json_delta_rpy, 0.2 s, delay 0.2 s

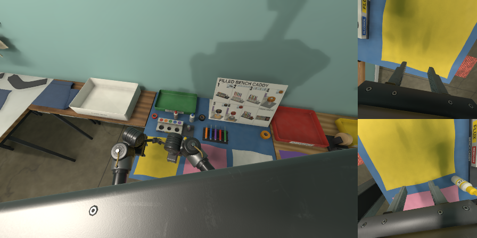R 325 -16 83, 0 0 -100, 93 -37 0, 53. L 386 155 83, 2 -1 -100, -97 24 -2, 52. Camera 118 -10 845, 51 -7 -86, -14 -99 0

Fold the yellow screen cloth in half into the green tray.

{"right": {"position": {"x": -0.4, "y": 0.3, "z": 0.2}, "rotation": {"roll": 0.1, "pitch": -0.1, "yaw": 0.2}}}
